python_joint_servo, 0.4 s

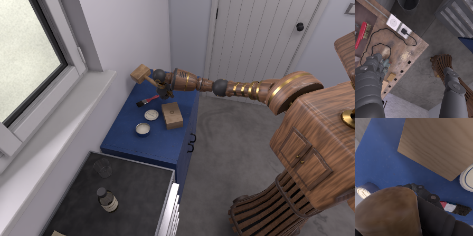R joints 32 52 58 26 -104 -54, 467 -733 961, -20 -22 -96, 87 41 -27, 0, tips 0 -12 143, 23 -35 48, 0 -3 147, -23 -33 49. L joints -33 135 42 -37 95 -122, 509 687 1336, 0 0 -100, 0 -100 0, 126, tips 0 76 145, 23 -74 147, 0 -74 147, -23 -74 147. Torso joints 808. Camera 704 226 1925, -20 -61 -76, -95 32 -1
right.servo_j([0.550, 0.910, 1.020, 0.460, -1.822, -0.948])
right.gripper.move(0.000)
right.move_thumb(0.000, -0.012, 0.143)
right.move_index(0.023, -0.035, 0.048)
right.move_middle(0.000, -0.003, 0.147)
right.move_ring(-0.023, -0.033, 0.049)
left.servo_j([-0.568, 2.349, 0.731, -0.646, 1.653, -2.131])
left.gripper.move(0.126)
left.move_thumb(0.000, 0.076, 0.145)
left.move_index(0.023, -0.074, 0.147)
left.move_middle(0.000, -0.074, 0.147)
left.move_ring(-0.023, -0.074, 0.147)
torso.move(0.808)

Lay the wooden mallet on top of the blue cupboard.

right.servo_j([0.555, 0.986, 0.863, 0.573, -1.867, -1.254])
right.move_thumb(0.000, 0.012, 0.134)
right.move_index(0.023, 0.010, 0.020)
right.move_middle(0.000, -0.011, 0.021)
right.move_ring(-0.023, 0.012, 0.019)
left.servo_j([-0.569, 2.348, 0.729, -0.646, 1.653, -2.133])
